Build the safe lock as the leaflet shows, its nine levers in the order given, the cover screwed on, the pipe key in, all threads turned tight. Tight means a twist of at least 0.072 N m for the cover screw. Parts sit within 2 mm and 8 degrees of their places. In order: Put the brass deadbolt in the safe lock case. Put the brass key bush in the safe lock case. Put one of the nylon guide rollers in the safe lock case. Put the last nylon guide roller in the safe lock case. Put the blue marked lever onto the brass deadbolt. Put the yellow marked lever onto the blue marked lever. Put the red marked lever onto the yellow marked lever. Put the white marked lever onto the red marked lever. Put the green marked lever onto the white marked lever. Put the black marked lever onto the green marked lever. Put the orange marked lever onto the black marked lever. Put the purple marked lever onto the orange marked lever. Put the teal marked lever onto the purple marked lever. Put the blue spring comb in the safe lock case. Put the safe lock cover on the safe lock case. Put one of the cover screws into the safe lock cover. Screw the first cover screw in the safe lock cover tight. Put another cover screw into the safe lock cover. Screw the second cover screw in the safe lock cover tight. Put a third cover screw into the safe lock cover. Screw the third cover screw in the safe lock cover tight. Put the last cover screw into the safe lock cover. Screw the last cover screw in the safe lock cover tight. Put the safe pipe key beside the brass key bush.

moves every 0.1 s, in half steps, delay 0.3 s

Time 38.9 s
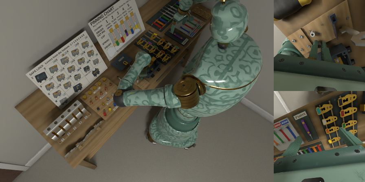C563 R580727489500600500426500433110e651672503 L517766408500600500486500599011e489705342

L528454529501464498500
L542462548501454498500
L555476562498448499500
L560488569498448499500e527492589
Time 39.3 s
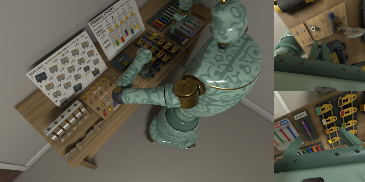C563 R580727488500600500426500433110e651672503 L519758410500600500474500597011e487701344

L562498570501448498500e536500585
L558500565503450499500e537498575
L547506553502456501500e534500559
L539518542500464500500
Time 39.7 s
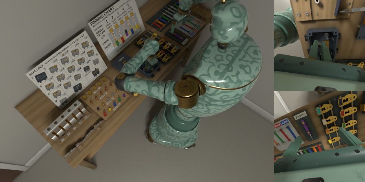C563 R580727489500600500426500433110e651672503 L530754424500600499440501580011e490697361

L527526530501470498500
L516528518503476499500
L508522507502484501500
L502510501
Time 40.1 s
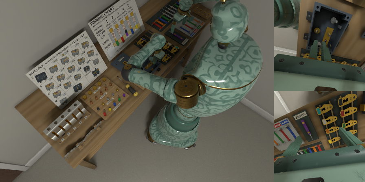C563 R580727489500600500426500433110e651672503 L539757434500600499419501559011e498697374

hold
hold
hold
hold
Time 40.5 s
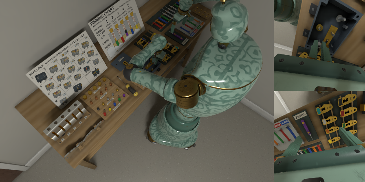C563 R580727489500600500426500433110e651672503 L541761436500600500414500551011e500699376

L500506500499500497500
L500512500
L500514500
L500512500
L500510500
L501510498
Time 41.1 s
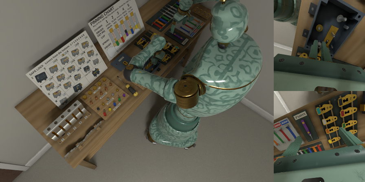C563 R580727489500600500426500433110e651672503 L541762436501600499414502551011e501700376

L501512498
L501514498
L500514500
L500510500
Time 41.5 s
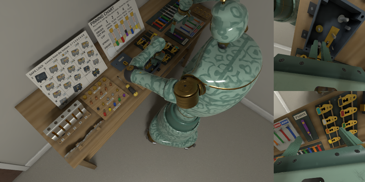C563 R580727489500600500426500433110e651672503 L541765436501600499414502551011e501702376

hold
L501502498
hold
hold
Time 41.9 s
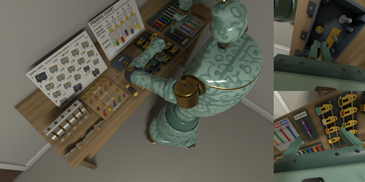C563 R580727489500600500426500433110e651672503 L541768436501600499414502551011e502704375

hold
hold
L500500500500500500510
L500500500500500500506
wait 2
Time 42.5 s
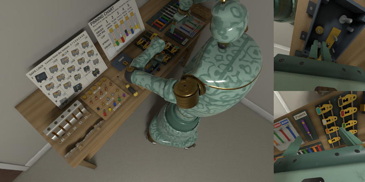C563 R580727489500600500426500433110e651672503 L541768436501600499414502551012e502704375

L503490499
L503474499
L496458495
L487446486
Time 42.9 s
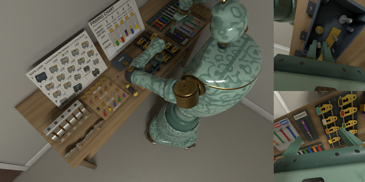C563 R580727489500600500426500433110e651672503 L541768436501600499414502551017e502704375

L472452467500498500500
L454474443
L437492423
L432498415498498499500e456500405
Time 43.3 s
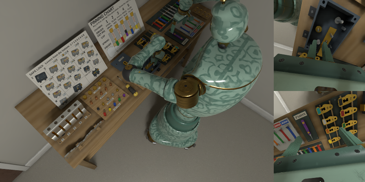C563 R580727489500600500426500433110e651672503 L539758434501600500414501551017e499699375

L431500417499496502500e464500403
L434502421e471496402
L441502429e480494412
L449504438498498499500
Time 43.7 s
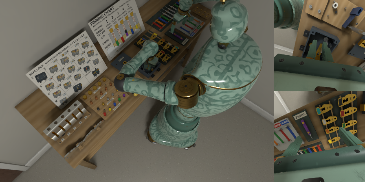C563 R580727488500600500426500433110e651672503 L526756419501600500413501549017e490696359

L460512451
L474522468
L487522482
L495512493
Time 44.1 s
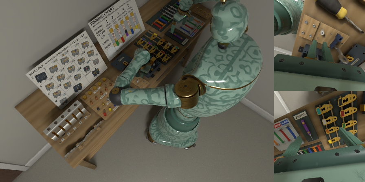C563 R580727488500600500426500433110e651672503 L514757405501600500412501548017e485695340

hold
hold
hold
L501510498502500501504
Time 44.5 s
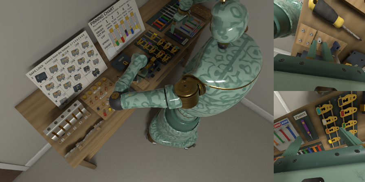C563 R580727489500600500426500433110e651672503 L512761401501600500412501548017e485697334

L501518498
L501520498
L500518500
L500512500
L502506501
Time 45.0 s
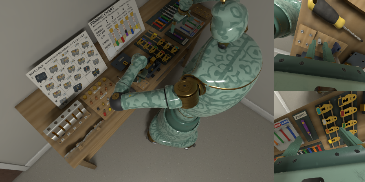C563 R580727489500600500426500433110e651672503 L512763401501600500412501548021e485698334

hold
hold
hold
L501500498500498500488
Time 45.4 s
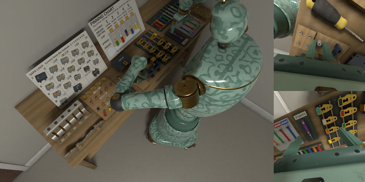C563 R580727489500600500426500433110e651672503 L512766401501600500412501548021e486700334

hold
hold
hold
hold
hold
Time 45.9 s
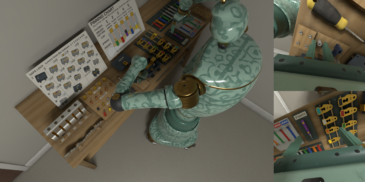C563 R580727489500600500426500433110e651672503 L512766401501600500412501547020e486700334

L500498500500500500497
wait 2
L500500500
hold
L500490500
L502472501
L506456510499502502500
L513446527
L526452553
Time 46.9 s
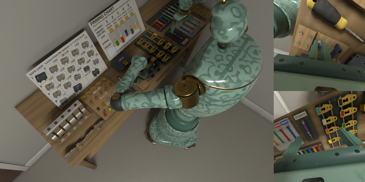C563 R580727489500600500426500433110e651672503 L512765401501600500412501547011e486699334

L538468577500502500500
L544484595
L548492604500502500500
L548498601
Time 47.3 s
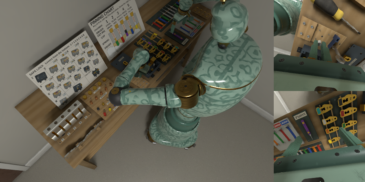C563 R580727488500600500426500433110e651672503 L514755407500600500412500548011e485694342

L546500595501502498500e547510594
L539504583
L533512570502502501500
L524522552
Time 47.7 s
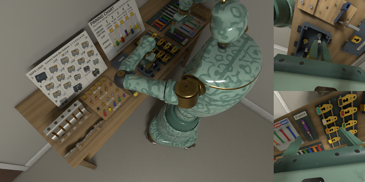C563 R580727489500600500426500433110e651672503 L524753428500600499413501549011e491693365

L515530531
L505526512
L501514503
hold
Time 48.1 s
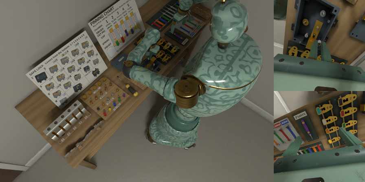C563 R580727489500600500426500433110e651672503 L531756444500600499413501550011e500695379

hold
hold
hold
hold
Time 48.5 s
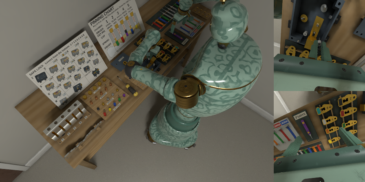C563 R580727489500600500426500433110e651672503 L532759445500600499413500550011e502697380

L499500497
hold
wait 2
L500502500501500498500
L500504500
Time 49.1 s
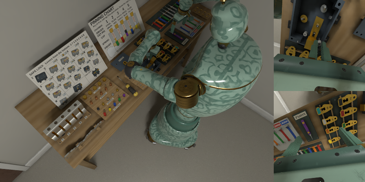C563 R580727489500600500426500433110e651672503 L532759445500600500413500550011e502698379

hold
hold
hold
L501502498
L502506501
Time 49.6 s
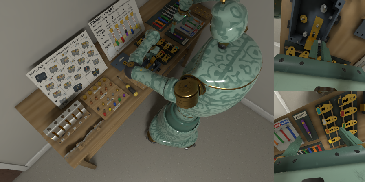C563 R580727489500600500426500433110e651672503 L532760445501600500413501550011e502698379

L502506501501502498500
hold
L501502498500500500500
hold
hold
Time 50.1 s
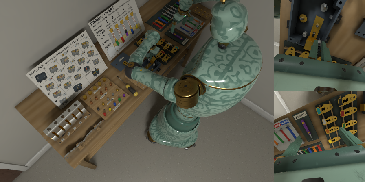C563 R580727489500600500426500433110e651672503 L532761445501600500414501551011e502699379

hold
L500498500500500500509
hold
hold
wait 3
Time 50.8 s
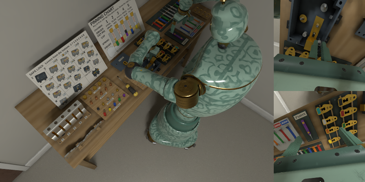C563 R580727489500600500426500433110e651672503 L532761445501600500414501551011e502699379

L501496498
L501488498
L501484498
L500486500
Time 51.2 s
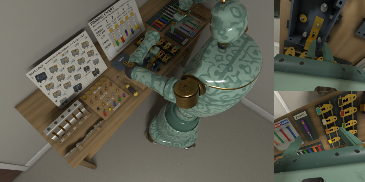C563 R580727489500600500426500433110e651672503 L532761445501600500414501551020e502699379

L500490500
hold
hold
hold
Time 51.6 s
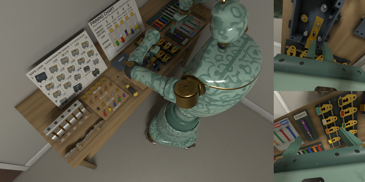C563 R580727489500600500426500433110e651672503 L532758445501600500414501550020e502697379

R484498500500518500478 L499478497
R466500500500536500500 L498454495
R447500501500556500500 L492434489
R435500503500570500500 L486424479
R421502503502584501500 L475416462
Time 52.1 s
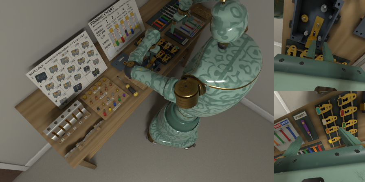C563 R579727489500600500423500437093e650673503 L532757445501600500414501550020e501696379

R412504502502594501500 L466416445
R408508502502598501500 L455428428e454452434
R408512502500600500500 L447440417497500501500e456464422
R410518503502600501500 L444454410
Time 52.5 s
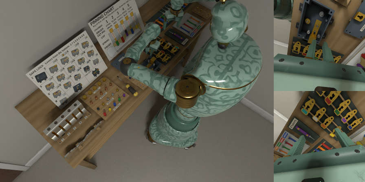C563 R565728489500600500402500482088e636675505 L529741441501600500414501550020e495685376

R410522503502600501500 L442466405
R412532502504600502500 L440476401
R417538503504600502500 L440484401
R426550503502600501500 L440490401
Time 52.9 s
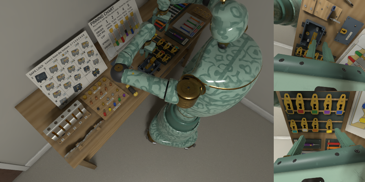C563 R546730490501600499415501552088e617679502 L519728424501600500414500550020e486677359

R432558504501600503500 L440494401
R445568504504596502500e450534462 L440498401497498501500
R458572502504590502500e460530465 L440500401
R472568501504580502500e472526471 L441500404
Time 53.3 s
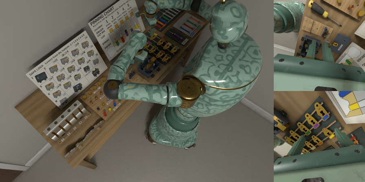C563 R528738491501600499473501596088e600687494 L506724404501600500414500551020e481674336

R484560500504568502500 L446502411499500502500
R495548502502554501500 L455514428
R499536502501540503500 L468524446
R499520502501522503500 L484518471
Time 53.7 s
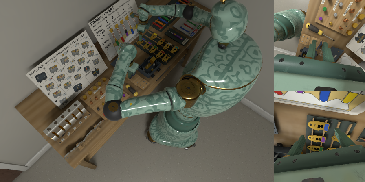C563 R518753491501600499538500593088e590693487 L493724384501600500413501550020e484674312

L494506490
hold
hold
hold
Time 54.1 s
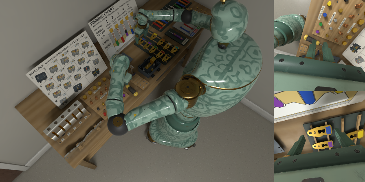C563 R517761491500600500564500577088e589698484 L486727372500600500413500550020e488676300

hold
hold
L503500499
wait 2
R502500501 L502498501
hold
R502504501
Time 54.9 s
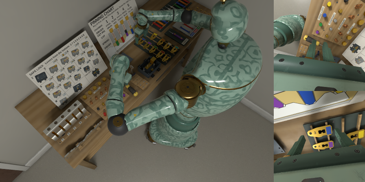C563 R517761491500600500564500577088e589698484 L486727372500600500413500550020e488676300

R499514502
R499522502
R500520500
R501516498
R501510498
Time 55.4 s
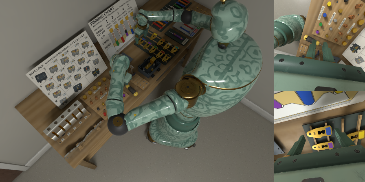C563 R517763492500600500564500577088e589699483 L486727372500600500413500550020e488676300

hold
R502500501
hold
R500500500
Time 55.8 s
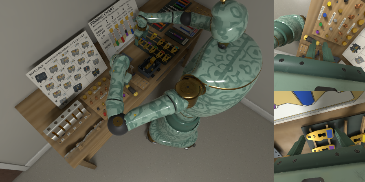C563 R517766491500600500564500577088e588700482 L486727372500600500413500550020e488676300

hold
hold
R500498500500502500482
hold
hold
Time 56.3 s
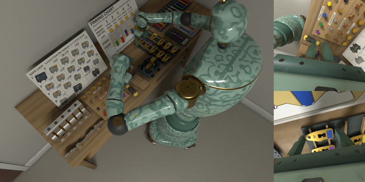C563 R517767492500600500564500577088e588700482 L486727372500600500413500550020e488676300

hold
R501490498
R502472496
R505458487
R506450467
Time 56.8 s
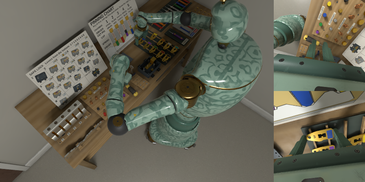C563 R517767492500600500565500576079e588700482 L486727372500600500413500550020e488676300

R509454441
R514468416501498498500e507484513
R517484398e502488505
R518494391
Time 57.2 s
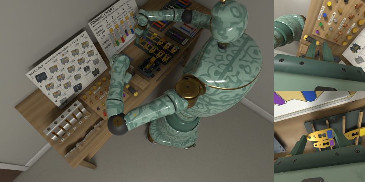C563 R518759488499600500565500576079e590697485 L486727372500600500413500550020e488676300

R518498387
R519500385e483502486
R518500391e477498483
R516498399
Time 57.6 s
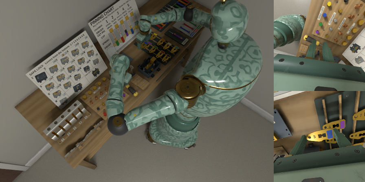C563 R520754469499600501564499577079e591696486 L486727372500600500413500550020e488676300

R516500408
R512500423e475496479
R509506441e480496482
R507512458
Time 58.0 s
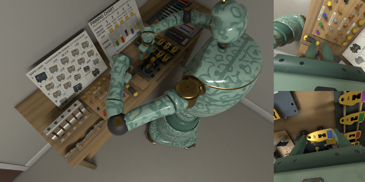C563 R524755446500600501564499577079e587697482 L486727372500600500413500550020e488676300

R504514475
R503508490
hold
hold
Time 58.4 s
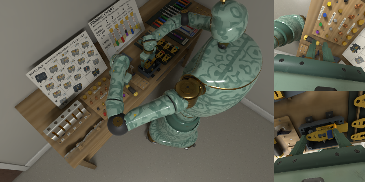C563 R526756432500600501564499577079e582697478 L486727372500600500413500550020e488676300

hold
hold
R500504500
R500508500499500502500
R500510500
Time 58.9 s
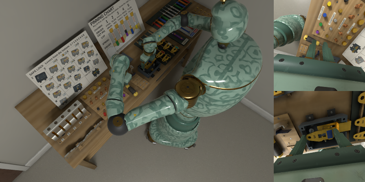C563 R526757431500600500564500577079e582698477 L486727372500600500413500550020e488676300

R500510500
R502510501
R502512501
R502518501
